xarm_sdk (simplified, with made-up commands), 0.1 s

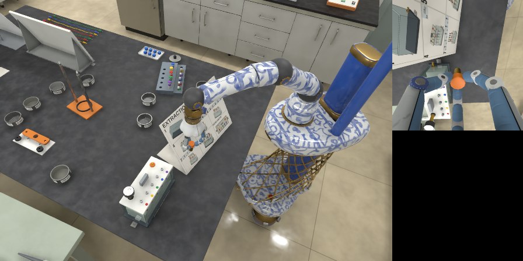R 648 90 1064, 1 0 -100, -24 97 -1, 21, tips 0 -18 146, 16 9 146, -16 9 146. Base. Camera 848 683 1924, -22 -59 -78, -95 30 4
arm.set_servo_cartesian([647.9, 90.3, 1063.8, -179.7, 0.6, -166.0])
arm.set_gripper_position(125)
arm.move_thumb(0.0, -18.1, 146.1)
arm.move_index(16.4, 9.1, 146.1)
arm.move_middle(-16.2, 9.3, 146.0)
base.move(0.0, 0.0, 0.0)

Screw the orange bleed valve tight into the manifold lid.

arm.set_servo_cartesian([647.8, 90.2, 1064.0, -179.7, 0.6, -166.0])
arm.set_gripper_position(36)
arm.move_thumb(0.0, -2.5, 138.5)
arm.move_index(-3.0, -2.0, 134.8)
arm.move_middle(2.0, -1.5, 135.0)
base.move(33.1, 2.6, -0.3)
